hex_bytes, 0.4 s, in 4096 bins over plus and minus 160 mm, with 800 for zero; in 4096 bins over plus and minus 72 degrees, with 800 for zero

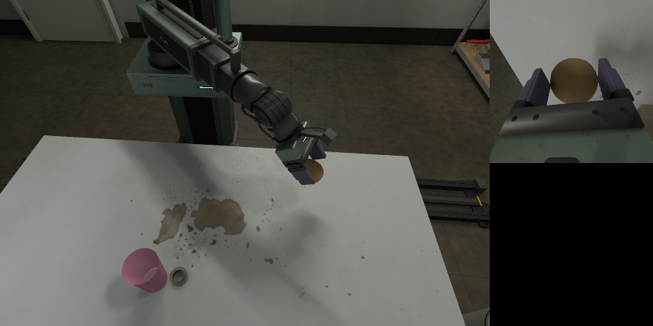R 150 539 400, 56 78 -28, -45 0 -89, 75. Camera 664, -2 79 61, 100 3 0

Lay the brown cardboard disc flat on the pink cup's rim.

7FD8E86EE7D98DF82640D
